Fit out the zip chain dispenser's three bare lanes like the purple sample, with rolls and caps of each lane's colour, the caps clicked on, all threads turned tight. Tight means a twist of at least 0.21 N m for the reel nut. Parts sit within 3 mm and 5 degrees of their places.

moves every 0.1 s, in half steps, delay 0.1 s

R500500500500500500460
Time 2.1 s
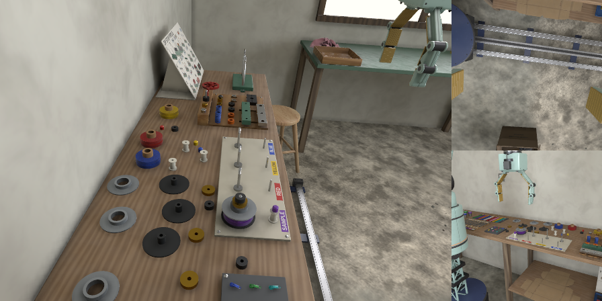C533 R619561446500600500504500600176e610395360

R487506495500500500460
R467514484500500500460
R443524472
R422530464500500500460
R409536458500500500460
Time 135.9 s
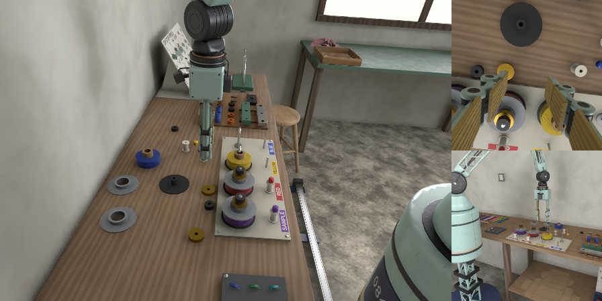C533 R490619434501600501504499600061e519424402

R415518432
R415522432
R412524431
R415526432
R415528434
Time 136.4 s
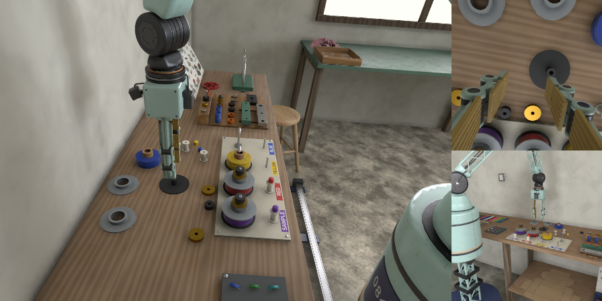C533 R467623416502600501504499600061e502430389

R415534434
R416536436
R421540438
R434542446
R447540457
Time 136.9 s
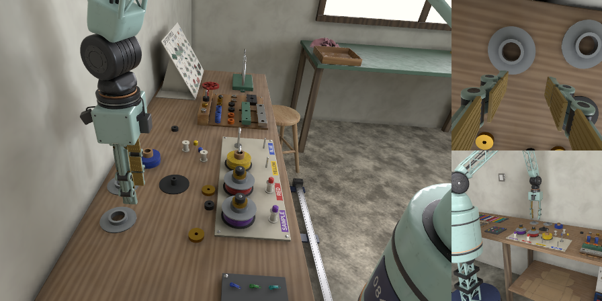C533 R446632399502600501504499600061e486441378

R466532475
R484526487
R494514496
R497506499
hold
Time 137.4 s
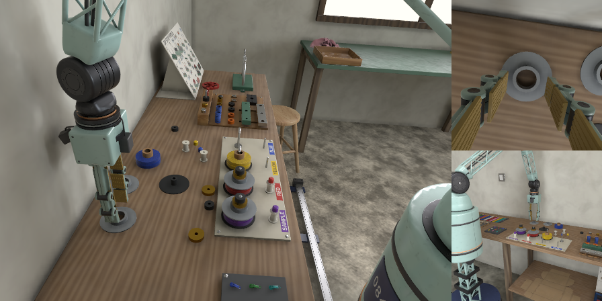C533 R439639394501600500504500600061e482446376

hold
R500516500
R500532500
R500534500
R500522500
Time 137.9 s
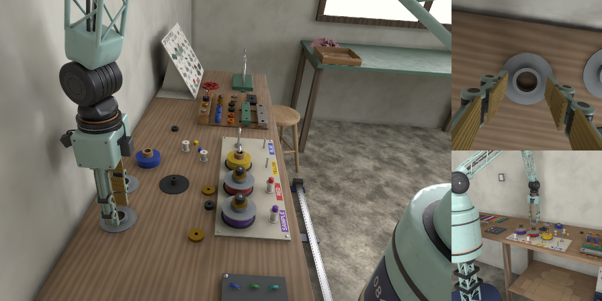C533 R440643394501600500504500600061e479450377

hold
R500504500
R500500500
R500500500500500500477
hold
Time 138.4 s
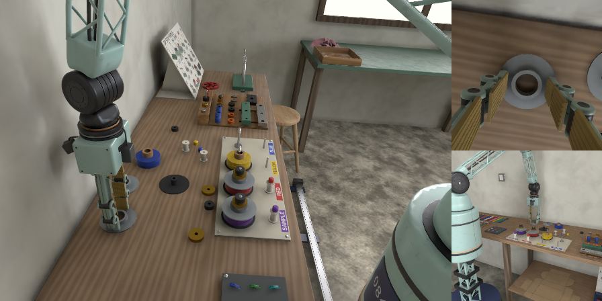C533 R439645394500600500504500600061e479450377

hold
hold
hold
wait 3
R508480508
R520458516
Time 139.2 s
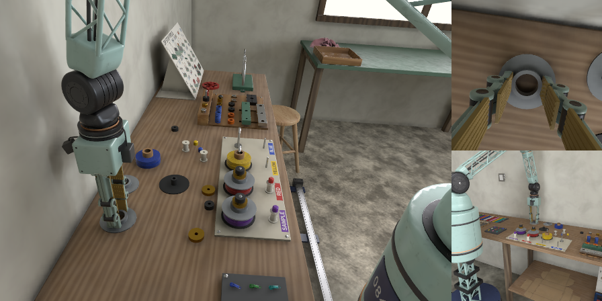C533 R440645394500600500504500600046e479449377

R542440532
R559438547
R572442556
R578448560
R580456562
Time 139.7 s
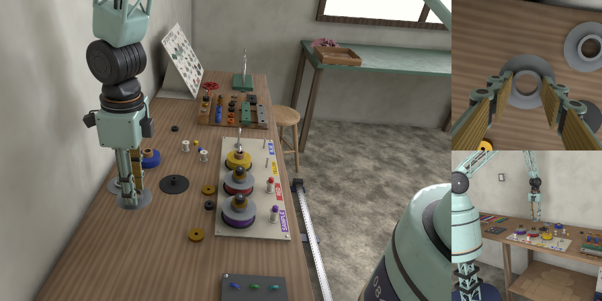C533 R453630405499600500504500600046e495435385

R581460563
R582464565
R582468565
R582472565
R585474566
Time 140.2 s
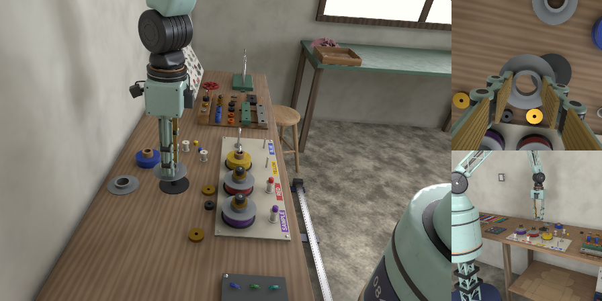C533 R475620422499600499504501600046e513425397

R585476568
R583478569501500497500
R585484568
R585490568
R586498570
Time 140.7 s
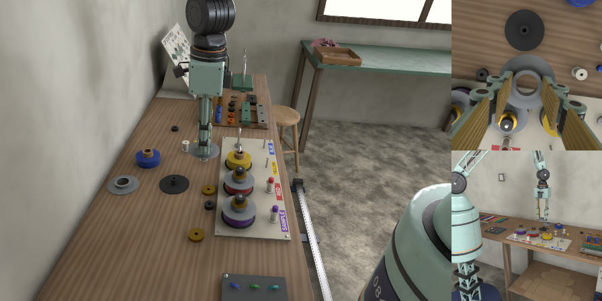C533 R498614440498600499504501600046e531420408

R586506570
R583520567
R573534560
R550552542
R530560524
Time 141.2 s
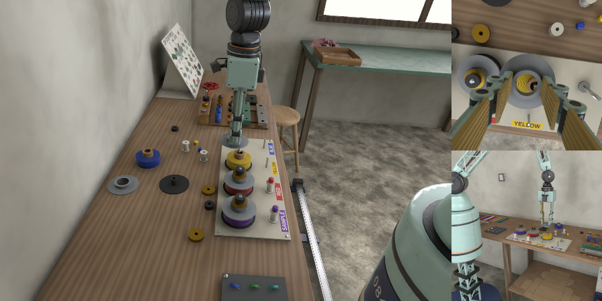C533 R518619456498600499504501600046e543425423

R511550511
R502534504
R499518498
hold
hold
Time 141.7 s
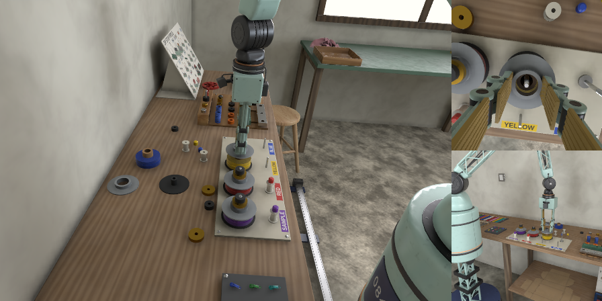C533 R521629458500600500504500600046e540431428

hold
hold
hold
R500502500
R500508500
R500512500
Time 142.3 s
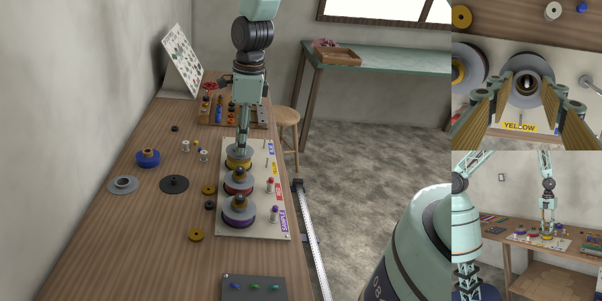C533 R521629458500600500504500600046e540432429

R500512500
R500510500
R500510500
R500512500
R500512500
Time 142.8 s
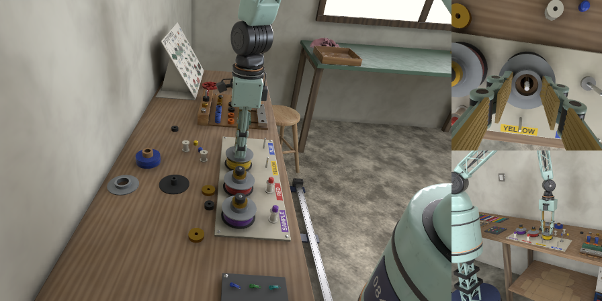C533 R521632458500600500504500600046e539434430

R500512500
R500510500
hold
hold
hold
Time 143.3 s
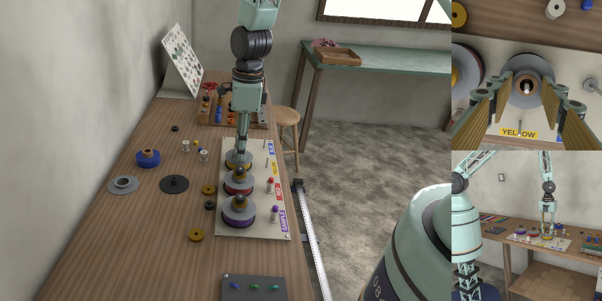C533 R521634458500600500504500600046e538436431

R500500500500500500513
hold
hold
hold
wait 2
R499476498
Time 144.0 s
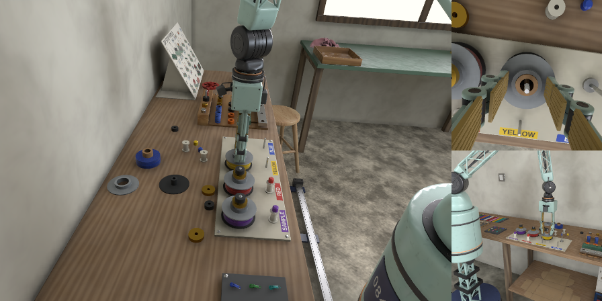C533 R521634458500600500504500600059e538436431

R498452494500500500495
R492436475
R480442454
R471454427
R465470408
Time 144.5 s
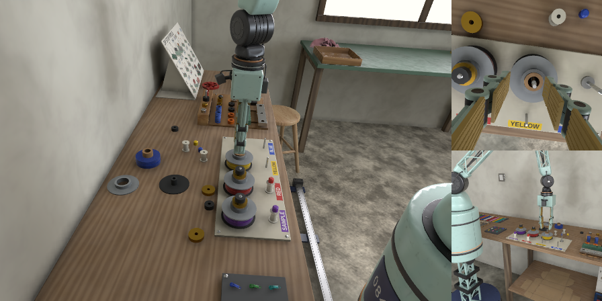C533 R518621452500600501504499600054e539424419

R460490400
R459502398
R462510399
R462516399
R462522399
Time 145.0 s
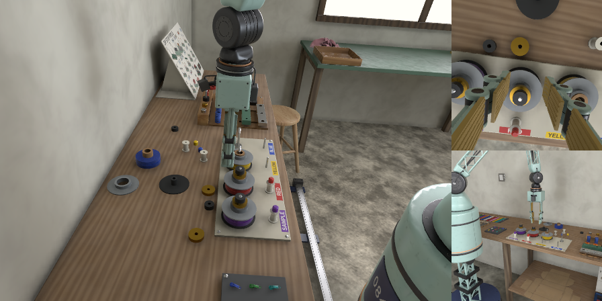C533 R508620425500600501504499600054e525421403

R462526399
R462528401
R463532403
R463538407
R463540413
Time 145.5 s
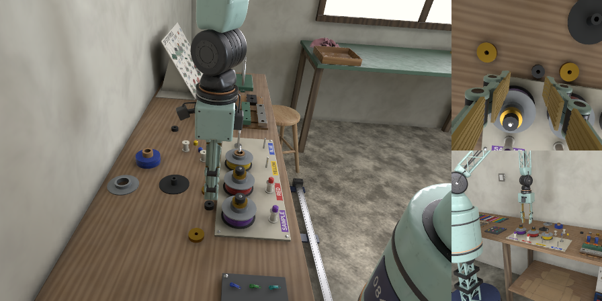C533 R498628398499600500504500600054e506427390

R465540428
R471538443
R483534466
R491526484
R498516494
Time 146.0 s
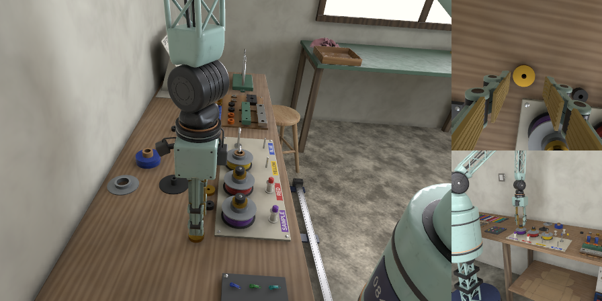C533 R492638383501600501504499600054e493436382

hold
hold
hold
R498518501
R500536500
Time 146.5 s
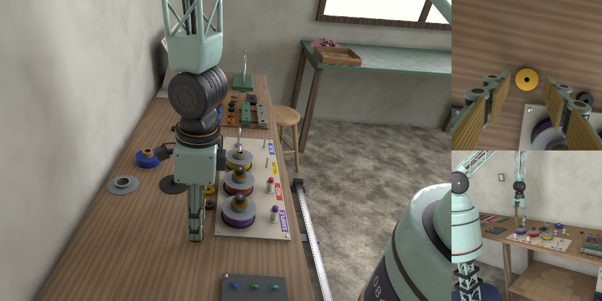C533 R492639382500600500504500600054e491437383

R500538500
R500524500
R500510500
hold
R500500500
